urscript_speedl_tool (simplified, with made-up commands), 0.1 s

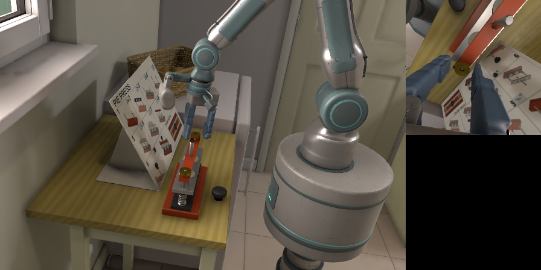R 21 563 1042, -10 99 -2, -96 -10 -27, 46. Base. Camera 710, 5 47 88, 99 -11 0

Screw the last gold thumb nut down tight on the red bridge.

speedl(in_tool([0.047, -0.004, -0.002, 0.00, 0.22, -2.20]), a=5)
rq_move(125)
set_base([0.000, 0.000, 0.00])
